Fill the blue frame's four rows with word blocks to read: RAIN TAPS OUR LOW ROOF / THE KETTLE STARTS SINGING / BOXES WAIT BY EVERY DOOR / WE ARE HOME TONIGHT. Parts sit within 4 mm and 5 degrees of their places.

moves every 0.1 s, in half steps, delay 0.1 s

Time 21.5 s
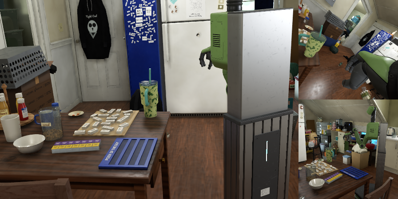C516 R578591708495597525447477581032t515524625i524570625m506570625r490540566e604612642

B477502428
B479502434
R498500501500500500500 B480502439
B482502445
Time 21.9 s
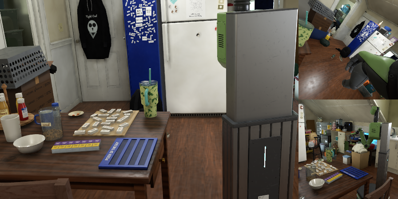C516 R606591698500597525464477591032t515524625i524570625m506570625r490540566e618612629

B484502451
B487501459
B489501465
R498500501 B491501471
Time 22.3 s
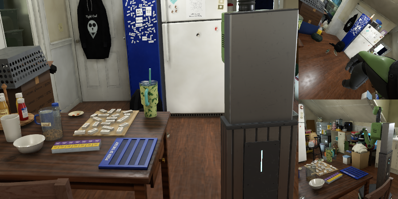C516 R626591688504597525479477595032t515524625i524570625m506570625r490540566e627612616

B494501477
B496501485
hold
hold
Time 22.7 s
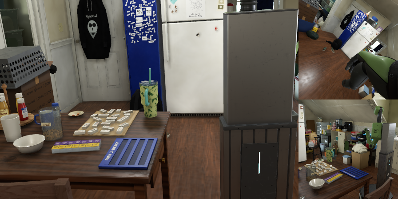C516 R632591683505597525484477596032t515524625i524570625m506570625r490540566e629612613

R499500501
hold
hold
hold
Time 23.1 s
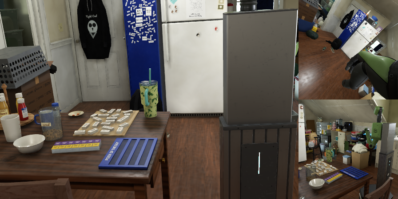C516 R632591683505597524484477596032t515524625i524570625m506570625r490540566e629612613

B501500500
B506500499
B514500497
B523500493
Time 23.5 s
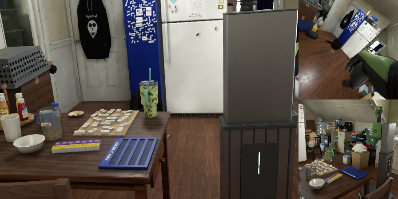C516 R632591684505597525484477596032t515524625i524570625m506570625r490540566e629612614

B532500488
B539499485
B546499483
B552498482
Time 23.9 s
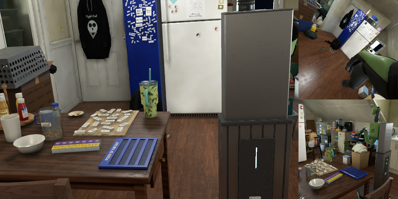C516 R633591696506597525485477596032t515524625i524570625m506570625r490540566e630612625

B558498482
B563498482
B568498483
B572497482
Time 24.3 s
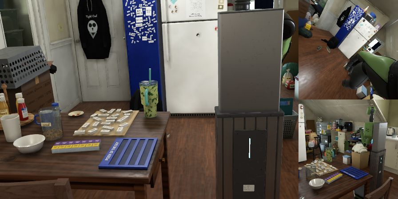C516 R641591720507597524489477597032t515524625i524570625m506570625r490540566e635612653

B574497482
B575497484
B576498486
B576498486
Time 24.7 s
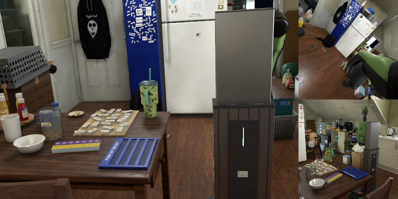C516 R652591748508597524494477597032t515524625i524570625m506570625r490540566e642612682

B574498486
B573498486
B570498488
B565498489
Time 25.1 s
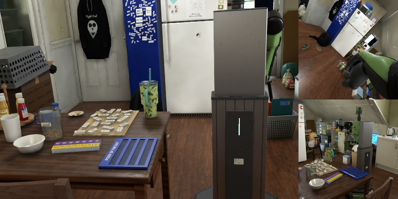C516 R662591772509597523498477597032t515524625i524570625m506570625r490540566e648612703

B560498490
B555499491
B549499493
B541499493
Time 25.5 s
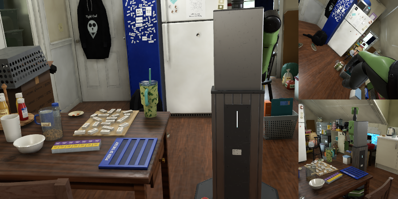C516 R672591795510597523501477597032t515524625i524570625m506570625r490540566e656612726

B534499494
B526499496
B518499498
B510499499
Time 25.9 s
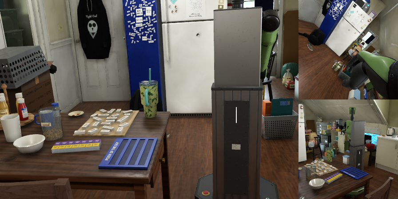C516 R678591808510597523503477597032t515524625i524570625m506570625r490540566e660612739

B505499502
B508499508
B516500517
B527500528
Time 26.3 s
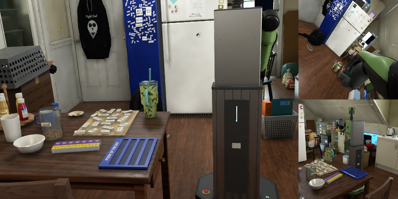C516 R677591812510597523502476597032t515524625i524570625m506570625r490540566e661612745

B536501541
B544502552
R497502503500500500500 B551503562
R496500502 B557504568
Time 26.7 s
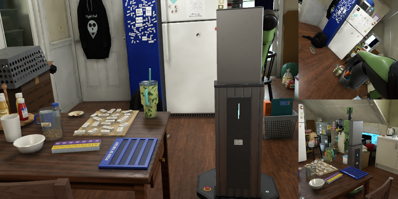C516 R669591833507597524492477597032t515524625i524570625m506570625r490540566e659612767

R497500503 B563504573
B568505578
B572506581
B574507584
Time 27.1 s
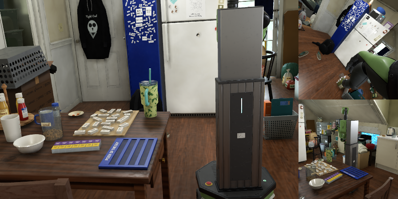C516 R650591862503597525475476594032t515524625i524570625m506570625r490540566e653612791

B575507582
B575507581
R497500499 B574507578
B570506574
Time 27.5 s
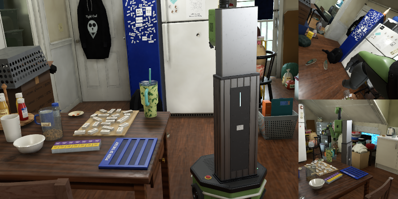C516 R611591899496597525451476584032t515524625i524570625m506570625r490540566e630612836

B566506569
B561505564
B556504557
B549504549
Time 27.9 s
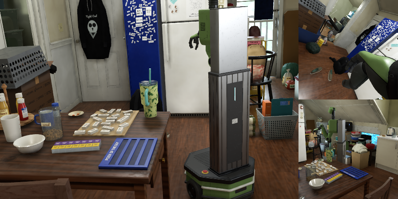C516 R576591921491597523435477573032t515524625i524570625m506570625r490540566e608612861

R502498498 B542503543
B533502533
B524502522
B514502514
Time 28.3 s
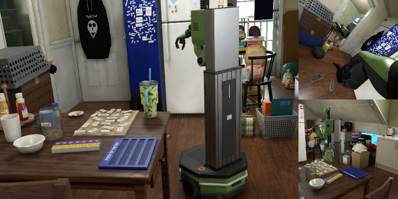C516 R555591930489597522428477565032t515524625i524570625m506570625r490540566e597612872

R506498496 B506501505
hold
hold
hold
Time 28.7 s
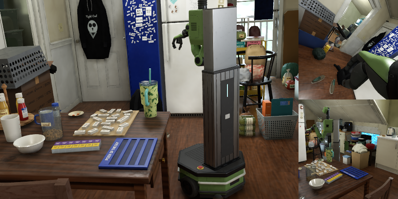C516 R551591931489597522427477564032t515524625i524570625m506570625r490540566e594612875

hold
hold
hold
R500498500
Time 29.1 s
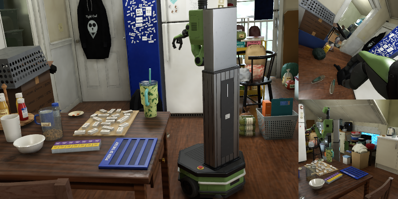C516 R551591931488597522426477563032t515524625i524570625m506570625r490540566e593612874

hold
hold
hold
B500500502
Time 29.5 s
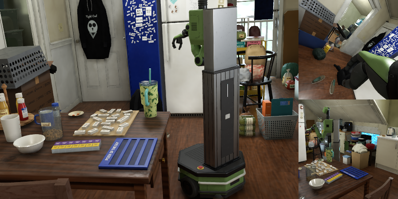C516 R550591931488597522426477563032t515524625i524570625m506570625r490540566e593612875

B501500506
B502500514
B503500521
B503500528
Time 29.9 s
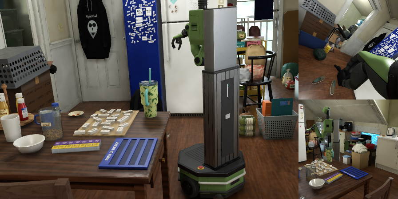C516 R548591930488597522425476562032t515524625i524570625m506570625r490540566e592612875

R498500500 B504500534
B505500541
B506500547
R498500500 B507500553
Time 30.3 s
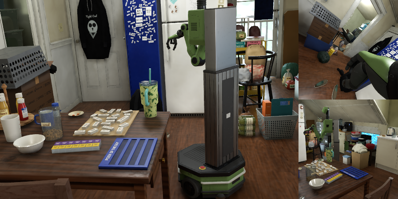C516 R536591926486597521420476554032t515524625i524570625m506570625r490540566e585612875

B508500559
B508500564
B509501569
B509501573
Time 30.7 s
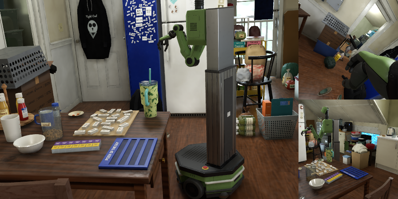C516 R516591917483597518412476540032t515524625i524570625m506570625r490540566e573612875

R498500499 B510501577
B510501580
R499500497 B510501584
B510501586
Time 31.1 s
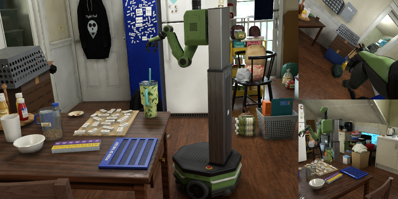C516 R493591901479597514405476520032t515524625i524570625m506570625r490540566e558612872

B511501588
B511501589
B511501589
B511501589
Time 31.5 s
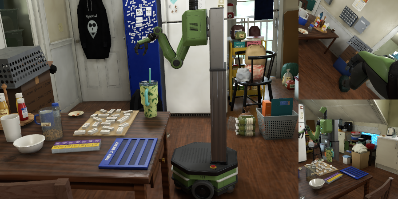C516 R470591872476597507403477493032t515524625i524570625m506570625r490540566e538612861

B511502589
B511502588
B510502586
B510502583
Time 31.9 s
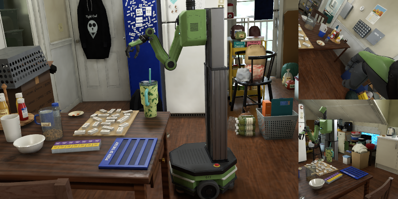C516 R458591845475597502407477471032t515524625i524570625m506570625r490540566e528612851

B510502581
B510502578
B509502574
B508502569
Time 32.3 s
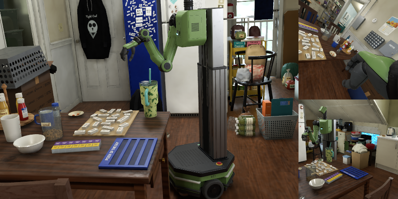C516 R451591815475597496416476450032t515524625i524570625m506570625r490540566e519612838

B507502564
B507502559
B506502554
R500500500 B505502548
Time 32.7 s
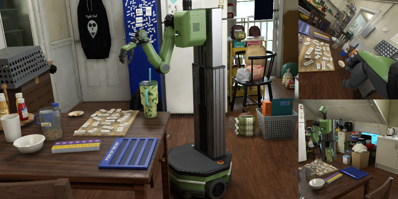C516 R452591788477597491429476434032t515524625i524570625m506570625r490540566e513612823

B504502542
B504502536
B503502529
R500500500 B502502522
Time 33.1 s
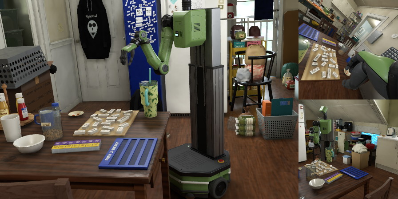C516 R454591775478597489436476427032t515524625i524570625m506570625r490540566e511612817

R500500502 B501502515
B501502509
hold
hold
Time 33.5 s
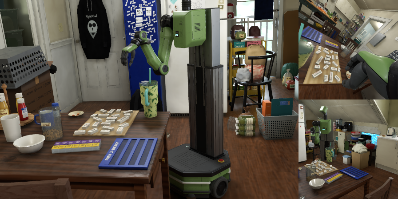C516 R456591769478597488439476424032t515524625i524570625m506570625r490540566e511612814

hold
hold
B500500500
B501500502
B502500503
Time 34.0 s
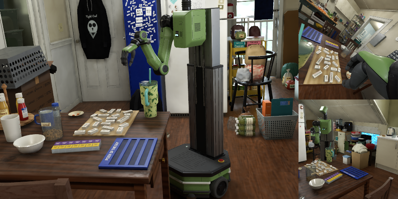C516 R456591769478597488439476424032t515524625i524570625m506570625r490540566e511612814

hold
hold
hold
hold
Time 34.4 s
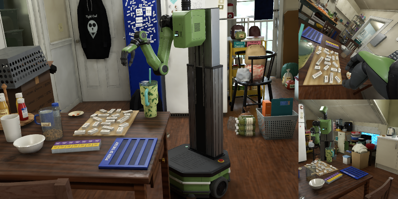C516 R456591768478597488439477424032t515524625i524570625m506570625r490540566e511612813

hold
hold
hold
hold
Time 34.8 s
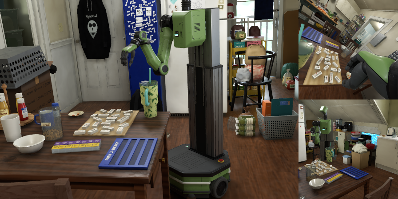C516 R456591768478597487439476424032t515524625i524570625m506570625r490540566e511612813

hold
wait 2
R480510484502502498500
R458522468502504496500
R436538454504506492500
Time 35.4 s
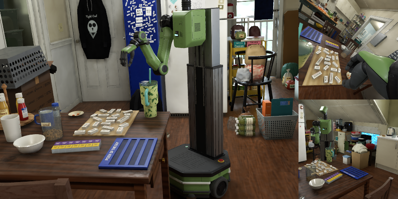C516 R453592766479597488439477424032t515524625i524570625m506570625r490540566e510611813

R424548448504508490500
R418556446506508490500
R418560450504508492500
R420566454504510492500
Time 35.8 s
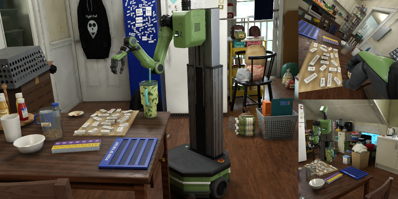C516 R438602756486599493434485427032t515524625i524570625m506570625r490540566e502609811

R422572460504510492500
R424578466504510492500
R428584474504512492500
R432590482504512492500
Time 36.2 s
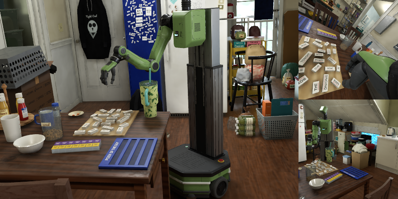C516 R423618748492600497428492431032t515524625i524570625m506570625r490540566e494604810

R440596488504512492500
R448602496504512494500
R460602504502510494500
R476588506
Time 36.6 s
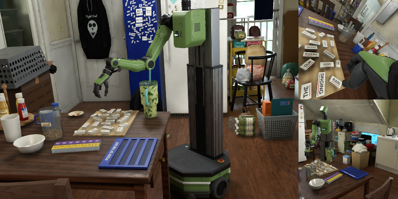C516 R411637746498600501422499437032t515524625i524570625m506570625r490540566e487600809

R488568506500504498500
R496538504500502500500
hold
hold
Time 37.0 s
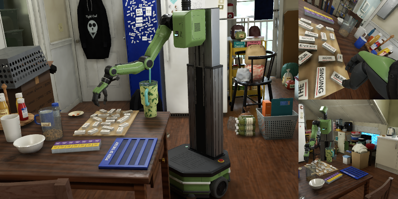C516 R409649747499600501421500439032t515524625i524570625m506570625r490540566e485598809

hold
R502478500
R502454498502498500500
R506428498502496500500
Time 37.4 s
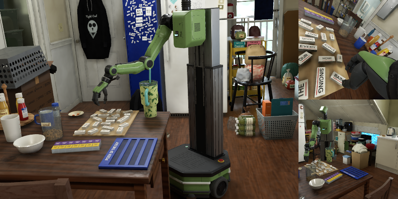C516 R409646747499600501421500439032t515524625i524570625m506570625r490540566e485598809

R510414500502496500500
R516408504502496500500
R518410508502496498500
R518426508
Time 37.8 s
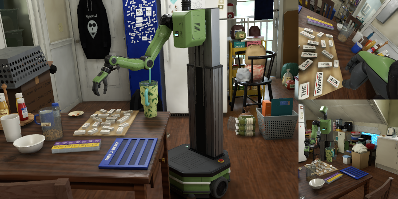C516 R412629748499600503422501437032t515524625i524570625m506570625r490540566e485598808

R514444508502498498500
R510470504
hold
hold
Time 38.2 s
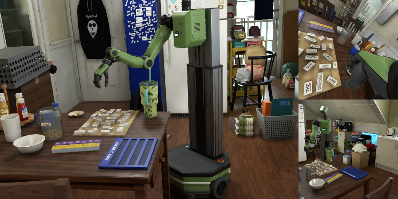C516 R414620749499600504423502436032t515524625i524570625m506570625r490540566e484597807

hold
R490520496
R482544492498502502500
R478570492498504502500
R478584492498504500500
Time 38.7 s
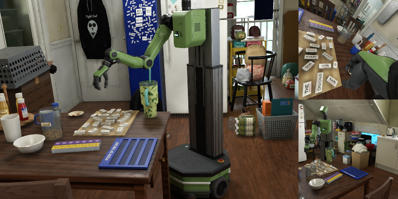C516 R413624748499600504423502436032t515524625i524570625m506570625r490540566e484597807

R484592494498504500500
R490590498
R498578502
R500558502
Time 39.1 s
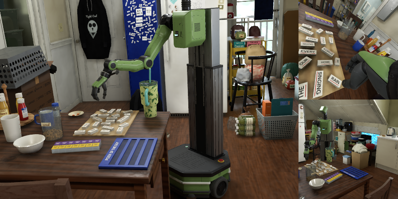C516 R409644747499600502421501438032t515524625i524570625m506570625r490540566e484598808

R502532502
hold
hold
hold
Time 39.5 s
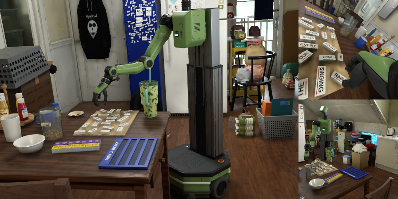C516 R409649747499600502421501438032t515524625i524570625m506570625r490540566e485598809

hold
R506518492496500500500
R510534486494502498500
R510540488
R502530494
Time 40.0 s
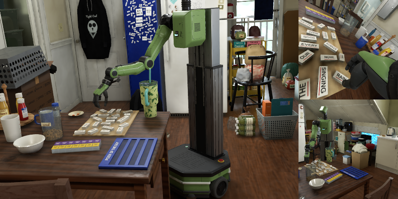C516 R410653746500600500421500439032t515524625i524570625m506570625r490540566e485598808

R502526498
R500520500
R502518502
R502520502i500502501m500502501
